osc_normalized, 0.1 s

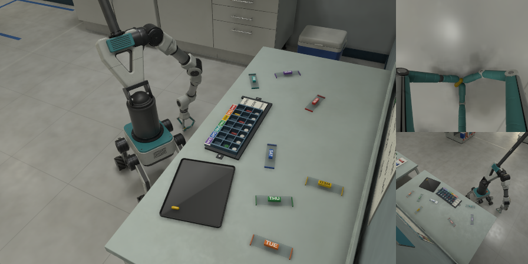R 293 -395 -21, 0 0 -100, -96 -28 0, 9, tips 0 -14 167, 8 5 167, -8 5 167. Base. Camera -1479 431 1744, 65 -34 -68, -52 -85 -7

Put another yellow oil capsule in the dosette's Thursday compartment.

[-0.005, 0.004, 0.022, 0.000, 0.000, 0.000, 0.95, 0.000, 0.000, 0.000, -0.002, -0.007, 0.002, 0.002, -0.002, 0.007, 0.000, 0.000, 0.000]
